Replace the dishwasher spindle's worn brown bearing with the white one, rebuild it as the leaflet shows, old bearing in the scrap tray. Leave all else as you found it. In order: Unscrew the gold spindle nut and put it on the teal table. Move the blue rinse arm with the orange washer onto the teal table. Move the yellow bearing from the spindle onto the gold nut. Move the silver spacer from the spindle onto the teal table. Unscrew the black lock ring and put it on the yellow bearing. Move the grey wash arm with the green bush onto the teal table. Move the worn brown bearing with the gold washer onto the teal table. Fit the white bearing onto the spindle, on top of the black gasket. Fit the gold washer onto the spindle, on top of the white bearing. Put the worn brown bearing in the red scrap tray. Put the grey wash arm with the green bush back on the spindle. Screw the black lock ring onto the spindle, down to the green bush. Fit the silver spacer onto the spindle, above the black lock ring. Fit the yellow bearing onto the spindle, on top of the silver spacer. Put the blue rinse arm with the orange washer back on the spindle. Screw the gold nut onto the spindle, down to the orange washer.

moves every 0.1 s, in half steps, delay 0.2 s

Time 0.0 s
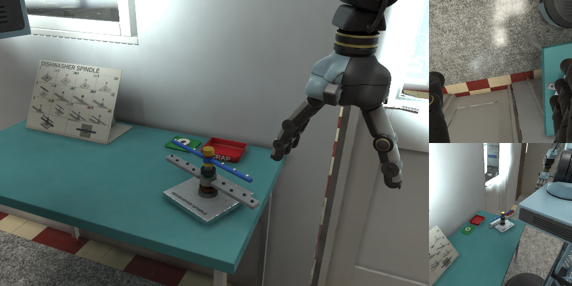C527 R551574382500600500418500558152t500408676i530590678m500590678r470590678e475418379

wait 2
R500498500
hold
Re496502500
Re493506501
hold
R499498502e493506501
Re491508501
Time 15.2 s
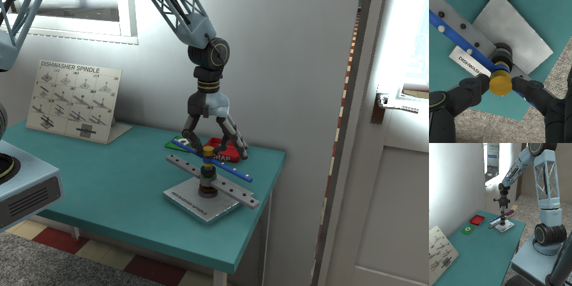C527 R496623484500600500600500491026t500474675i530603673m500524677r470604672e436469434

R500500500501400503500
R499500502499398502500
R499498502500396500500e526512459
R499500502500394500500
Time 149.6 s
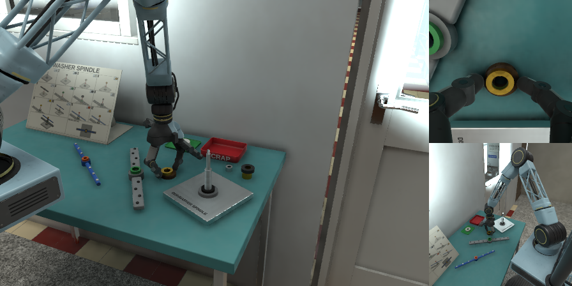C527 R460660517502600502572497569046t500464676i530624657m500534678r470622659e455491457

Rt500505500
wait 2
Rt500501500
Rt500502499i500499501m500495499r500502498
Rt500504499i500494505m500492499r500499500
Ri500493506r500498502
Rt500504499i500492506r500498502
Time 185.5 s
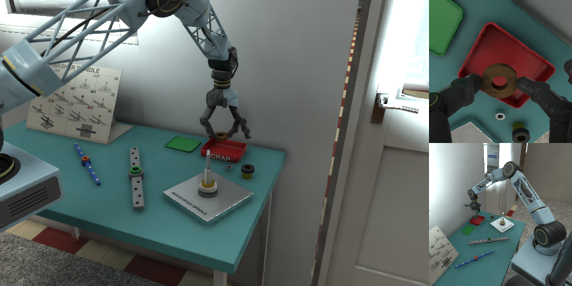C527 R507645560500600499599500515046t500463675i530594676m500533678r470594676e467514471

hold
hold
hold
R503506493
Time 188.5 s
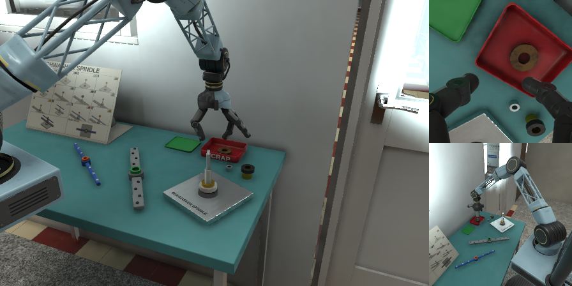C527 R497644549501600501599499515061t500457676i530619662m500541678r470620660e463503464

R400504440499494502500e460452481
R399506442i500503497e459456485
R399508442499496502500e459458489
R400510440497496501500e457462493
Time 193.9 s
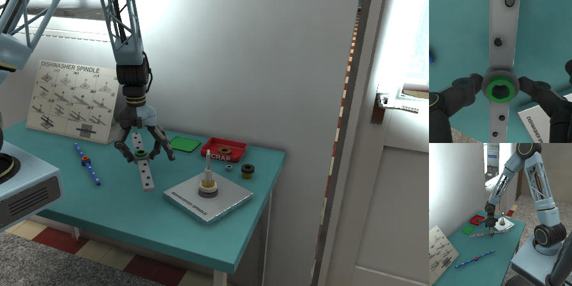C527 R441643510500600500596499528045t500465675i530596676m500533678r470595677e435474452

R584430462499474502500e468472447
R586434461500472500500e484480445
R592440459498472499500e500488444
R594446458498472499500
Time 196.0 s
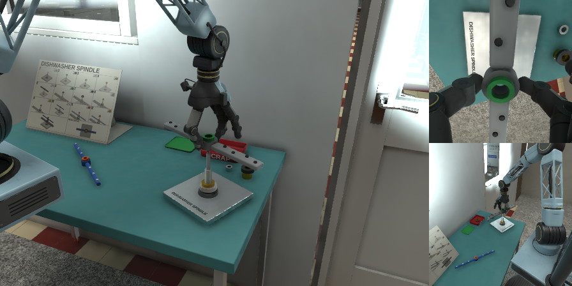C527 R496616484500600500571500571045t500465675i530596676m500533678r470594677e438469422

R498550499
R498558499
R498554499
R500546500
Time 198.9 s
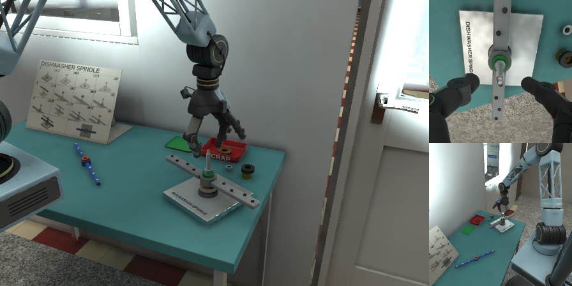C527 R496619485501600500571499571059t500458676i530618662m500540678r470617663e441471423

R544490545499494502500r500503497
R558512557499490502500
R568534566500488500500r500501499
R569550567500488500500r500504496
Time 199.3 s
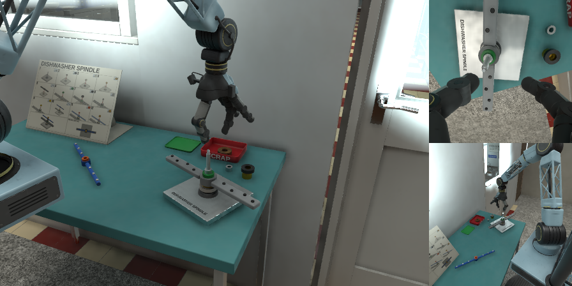C527 R503613491500600500568500573059t500458676i530625657m500540678r470623658e441470423

R568562566501488498500e581572539
R565570562501486498500r500504496
R561574556501488498500
R552574551501490498500
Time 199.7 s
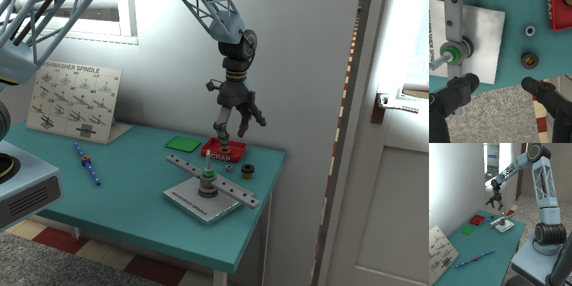C527 R515621503499600499562501578059t500458676i530625657m500540678r470622659e457483431

R541568541502492496500
R531558530502494496500
R520540519
R512528512
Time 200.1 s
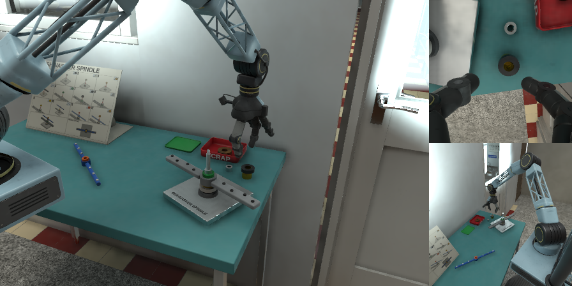C527 R526637514499600499556501583059t500458676i530625657m500540678r470622659e469498440

hold
hold
R498500499
hold
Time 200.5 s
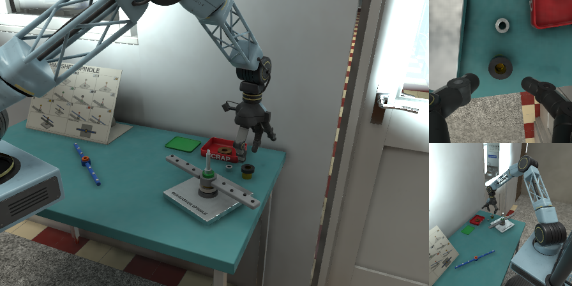C527 R529642516500600500555500583059t500458676i530625657m500540678r470622659e473504443

hold
R501508498
R501518498
R500534500
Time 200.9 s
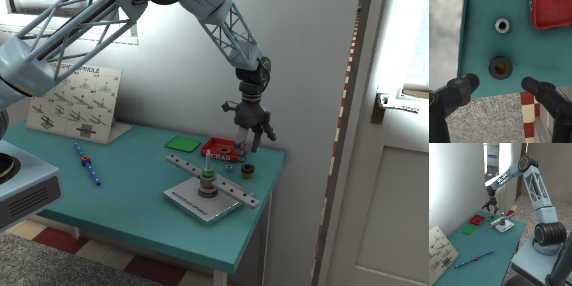C527 R529642516500600500555500583059t500458676i530625657m500540678r470622659e473503443

R500544500
R500548500e520530504
R500546500e519528502
R500534500e514520504
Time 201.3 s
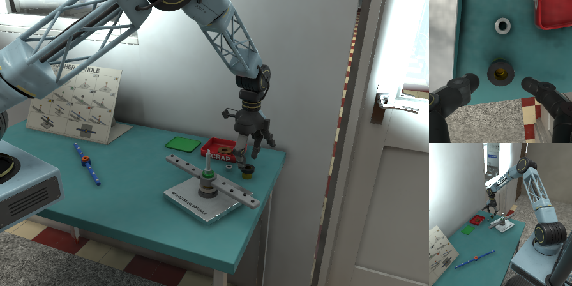C527 R529650516500600500555500583059t500458676i530625657m500540678r470622659e474507444

R499520502e507510505
R498508499e501504503
Re500502500
R500500500
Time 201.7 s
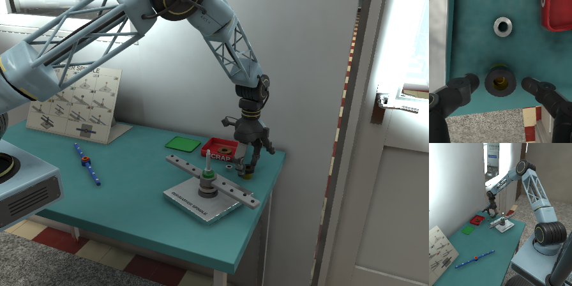C527 R529656516500600500555500583059t500458676i530625657m500540678r470622659e477511445

hold
R500500500
Rt500503500m500497500r500503498
R500500500500498500500t500505500m500495500
R502500501
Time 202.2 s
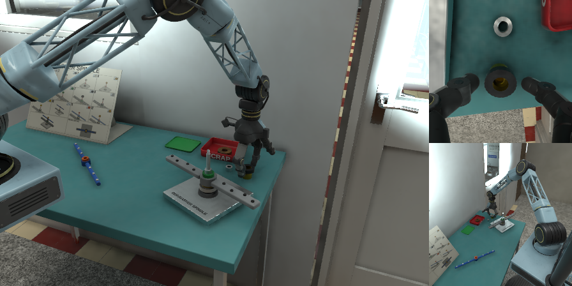C527 R529656516500600500555500583059t500458676i530625657m500540678r470622659e477511445

Rt500505500m500495500
Rt500505500m500495500
Rt500505500m500495500
Rt500505500m500495500
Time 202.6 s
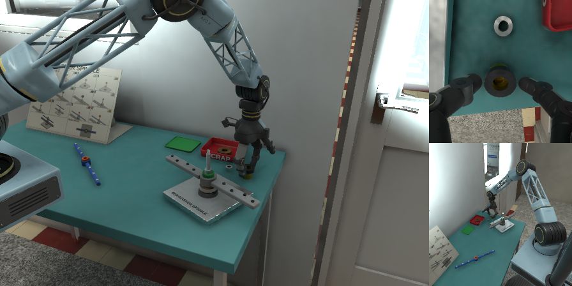C527 R529656516500600500555500584052t500462676i530625657m500536678r470624657e478512445

Rt500505500m500495500
R500496500t500502499m500495499r500499501
R500490500t500507498i500496503m500488497r500494505
R500482500t500512496i500492507m500480493r500493506
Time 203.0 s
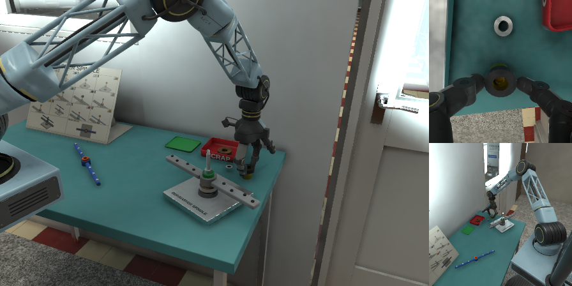C527 R529656516500600500555500584043t500466676i530625657m500532678r470625657e478512445

R500472500t500513496i500492507m500480493r500492506
R500468500t500514497i500492506m500479494r500492506
R500470500i500492506m500480494r500492506
R500480500i500493505r500492505
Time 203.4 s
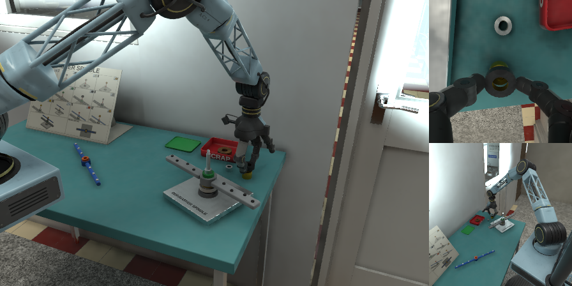C527 R529653516500600500555500584040t500467675i530619662m500530677r470618662e476510444

Ri500492505r500492505
Rt500513496i500493505r500492505
Ri500494504r500492505
Ri500495503r500492505
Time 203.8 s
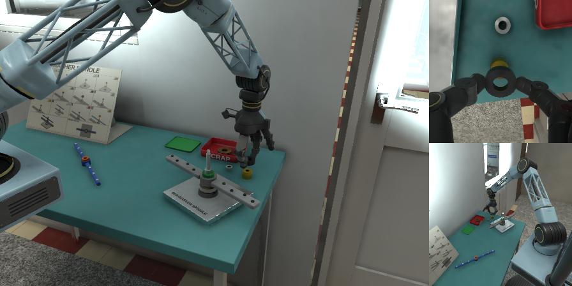C527 R529648516500600500555500584040t500467676i530610669m500530678r470608669e475507443

R498498499i500500499r500492504
R496488498i500501499
R493476495500496500500i500498501
R489464489500486500500i500495503r500497501
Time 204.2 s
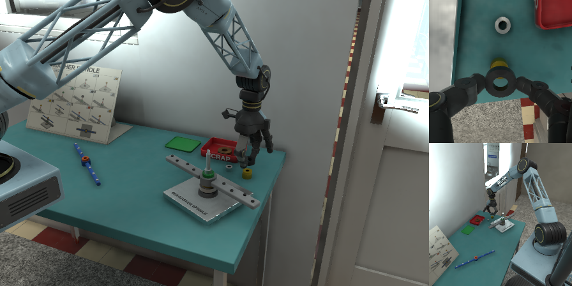C527 R529649516500600500555500584039t500468676i530603673m500530678r470599674e475507443

R487458486500476500500
R485452485502468501500
R483452484499462502500
R484452482499460502500
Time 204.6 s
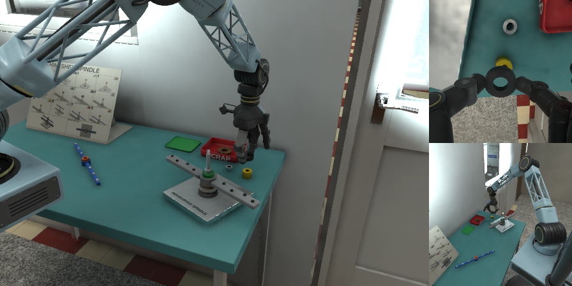C527 R527642514500600500547500588039t500468676i530601674m500530678r470595676e473503440

R481458483499460502500
R483460484500462500500
R482462481500462500500
R484464482499462502500e492482464
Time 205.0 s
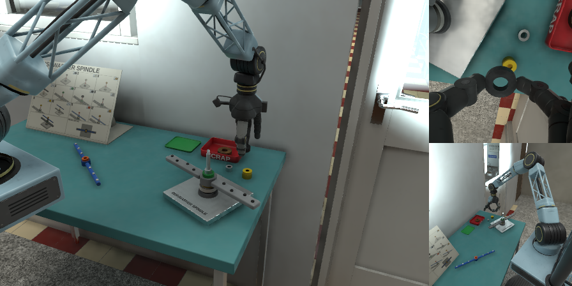C527 R524633511500600500521500598039t500468675i530600675m500530678r470594676e470497433

R483464484499460502500e494486463
R483468484500460500500
R481468483500462500500
R482468481500462500500
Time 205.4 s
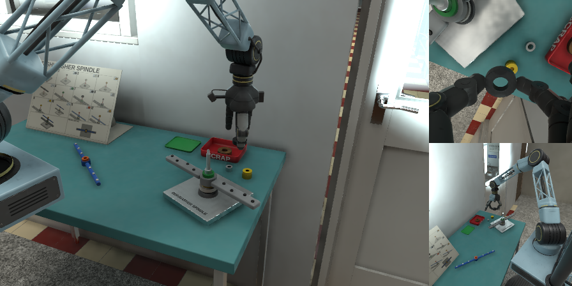C527 R520625507500600500493500600039t500468675i530600675m500530678r470594676e467493426

R482470481499462502500
R480472481499462502500
R480472481499462502500
R480470481500462500500
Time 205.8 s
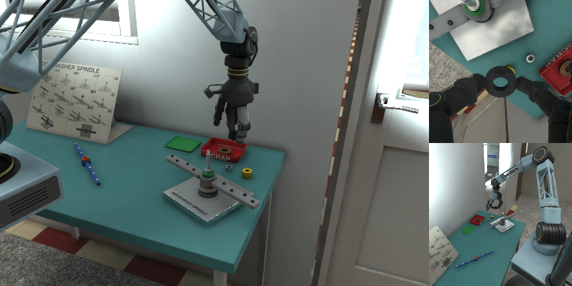C527 R516619504500600500466500594039t500468675i530600675m500530678r470594676e464489420

R480472481500460500500e489490465
R479474478500460500500
R477474477499462502500
R475474476499462502500
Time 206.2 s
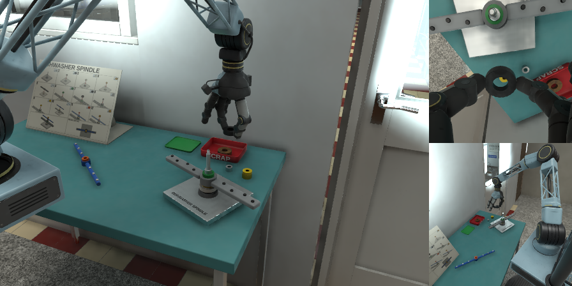C527 R512613500500600500442500581039t500468675i530600675m500530678r470594676e461486413

R473476476499462502500
R472478473500462500500
R471480472500462500500
R466486468500460500500e483492458
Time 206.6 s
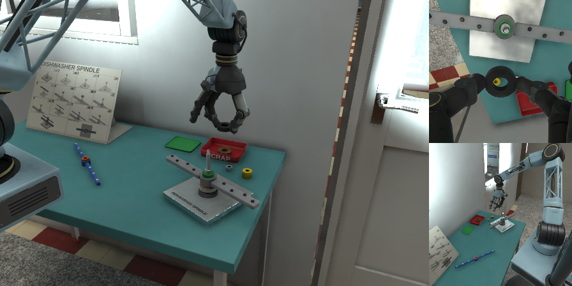C527 R507608495500600500421500562039t500468675i530600675m500530678r470594676e458483406

R465496465499460502500
R468512467499462502500
R471528472499466502500
R477544482499474502500
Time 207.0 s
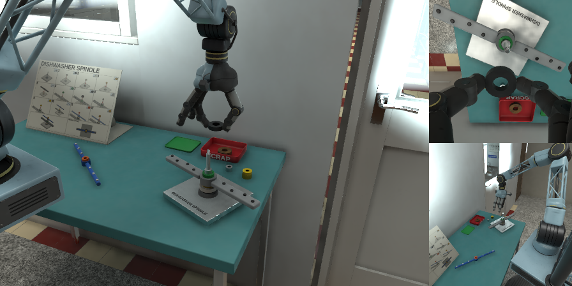C527 R501605488500600500407500538039t500468675i530600675m500530678r470594676e454481398

R489552489500484500500
R495544496500492500500
R498532499
hold
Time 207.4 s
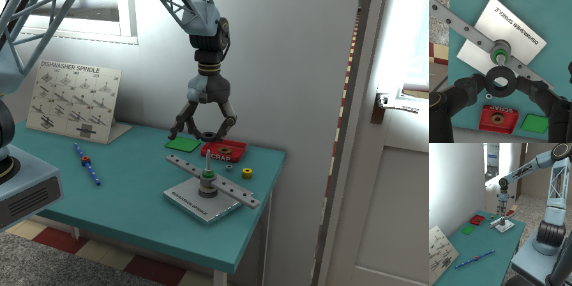C527 R496613484500600500402500519039t500468675i530600675m500530678r470594676e456483395

R500504500
R500500500
hold
hold
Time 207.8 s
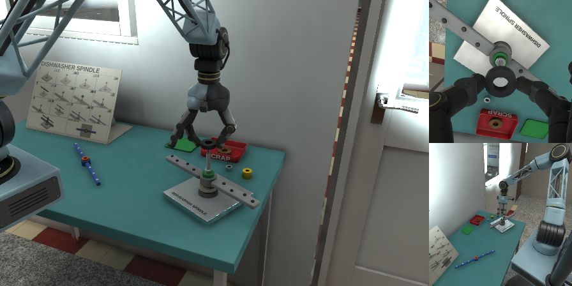C527 R496617484500600500402500518039t500468675i530600675m500530678r470594676e458485395

R500510500
R500522500
R500538500
R500548500e527524507
R498558499e533528510
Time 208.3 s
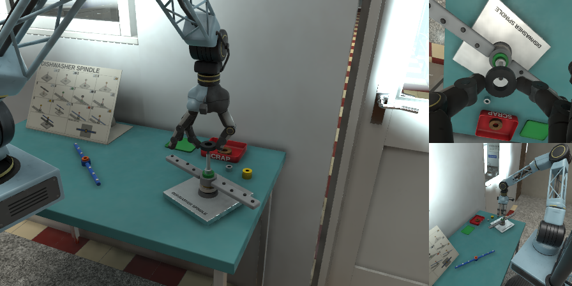C527 R496619484500600500402500518039t500468675i530600675m500530678r470594676e459485396

R500562500e531530513
R500556500e526524515
R500542500e519518512
R498526499e512512507
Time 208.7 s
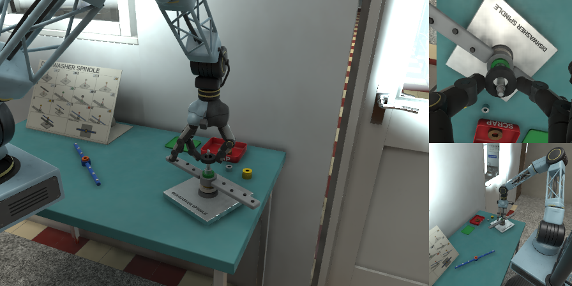C527 R496629484500600500402500518039t500468675i530600675m500530678r470594676e465491398

R498518499
hold
R500504500
hold
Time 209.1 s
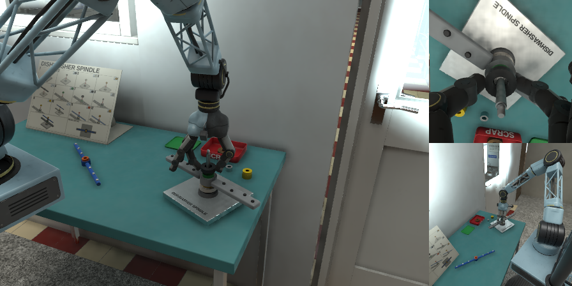C527 R496637484500600500402500518039t500468675i530600675m500530677r470594676e468494400

hold
R501500498500512500500t500517495m500473491
R501500498500526500500t500518494m500471490
R501500498500544500500
R501500498500562500500t500518494
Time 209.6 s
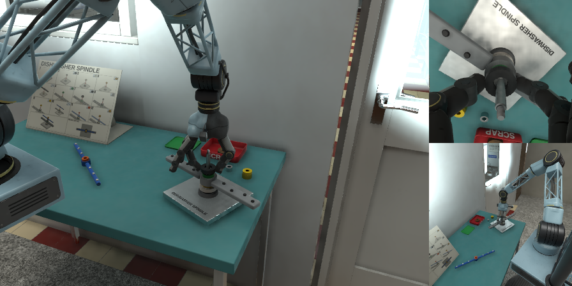C527 R496638484500600500402500521039t500468675i530600675m500530678r470594676e468494400

R500500500500582500500e479472534
R498500499500596500500
R499500497500604500500
R500500500498604499500e471472547
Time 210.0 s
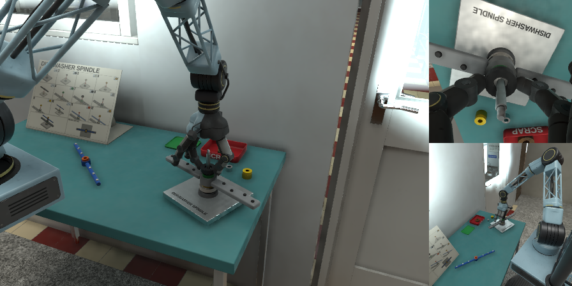C527 R496638484500600500419500558039t500468675i530600675m500530677r470594676e465490405

R500500500498604499500
R501500498500604500500
R500500500500604500500
R500500500500606500500
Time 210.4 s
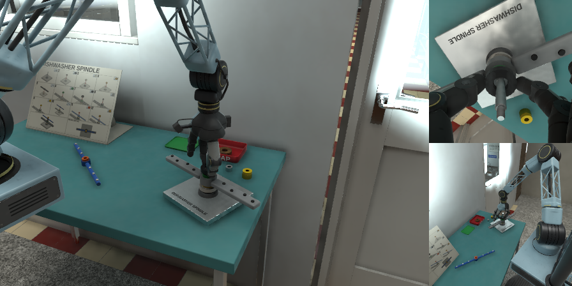C527 R496638484500600500469500595039t500468675i530600675m500530677r470594676e459484415

R500500500500608500500e472482545
R500500500500608500500
R501500498500608500500
R500500500498608499500
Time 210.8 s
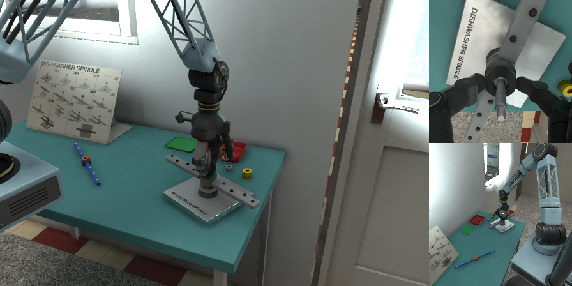C527 R496638484500600501551500586039t500468675i530600675m500530677r470594676e453479424

R500500500498608499500
R500500500500608500500e478492541
R501500498500608500500
R503500499500608500500
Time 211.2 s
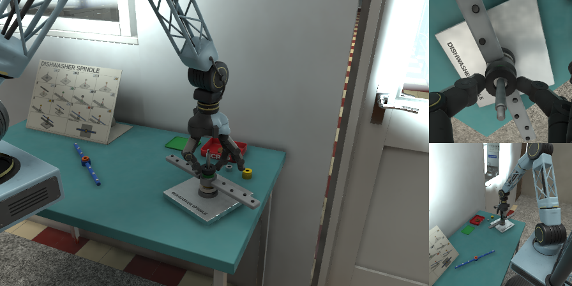C527 R496638484500600500597500526039t500468675i530600675m500530677r470594676e447476434

R502500501498608499500
R501500498498608499500
R501500498500608500500e477498538
R501500498500608500500
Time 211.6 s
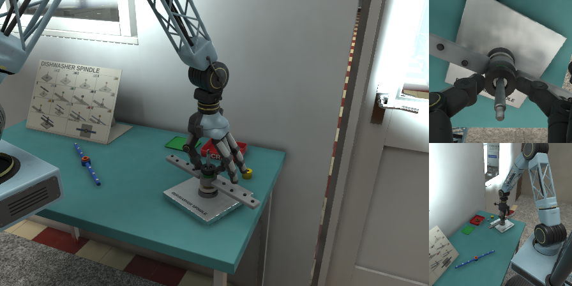C527 R496638484500600500587500452039t500468675i530600675m500529677r470594676e442475443

R501500498500608500500
R500500500498608499500
R502500501498608499500e476502540
R503500499498606499500
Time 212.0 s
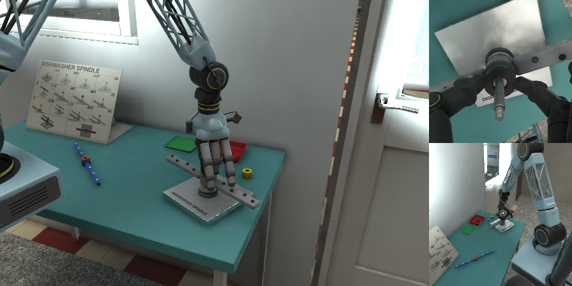C527 R496638484500600500529500404039t500467675i530600675m500529677r470594676e437475451

R503500499500578500500
R503500499501536498500
hold
hold
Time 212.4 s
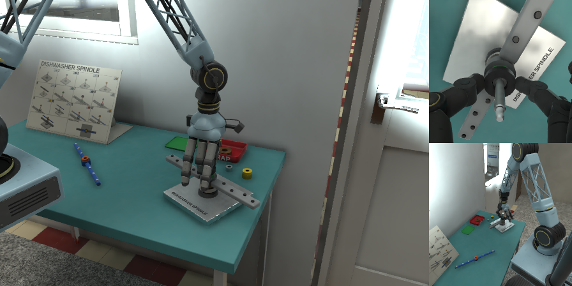C527 R496638484500600500461500408039t500467675i530600675m500529677r470594676e433475459

R503500499500498500500t500513497m500482495
Rt500503499m500495499
R502498501t500499500m500501500
R502498501500490500500
R500498500500454500500t500499500
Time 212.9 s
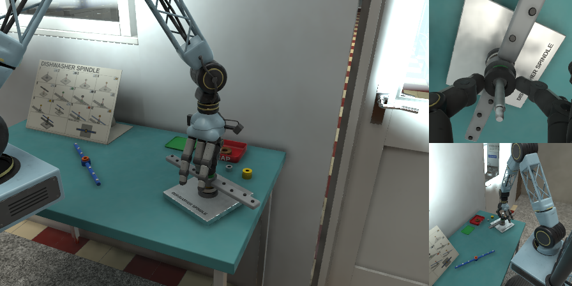C527 R496638484500600500457500410040t500467675i530600675m500529678r470594676e433475459

R500498500500414500500t500499500m500500499
R500498500500392500500t500497500m500501500
R500500500500388500500
R498500499500390500500e529500453
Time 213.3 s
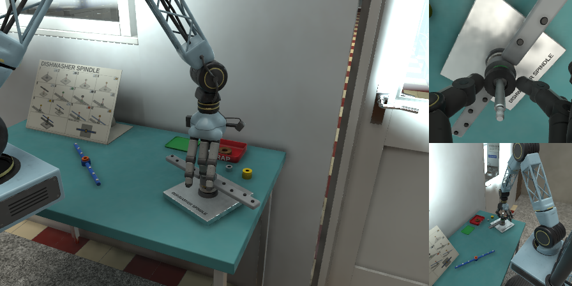C527 R496638484500600500485500401044t500465675i530600675m500532678r470594676e434475456

R498500499499390502500t500500499
R500500500499390502500t500501500i500507496m500502500r500509496
R499502502502390501500t500500501i500514491r500519490
R500500500502390501500t500500501i500519487m500502500r500520489
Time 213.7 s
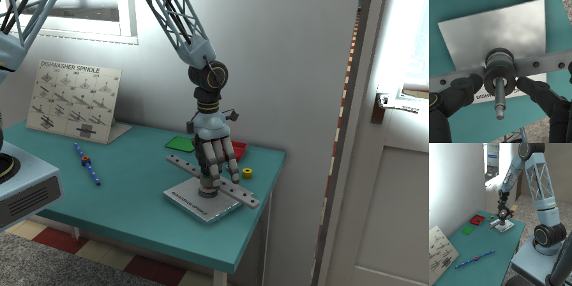C527 R496637484501600500560499420047t500463675i530600675m500533678r470594676e439475447

R499500497502390501500i500517488r500516489e528506451
R500500500500390500500i500512491m500501500r500512491
R500500500500390500500i500507494r500509492
R500500500499390502500t500499500r500507494e530512450
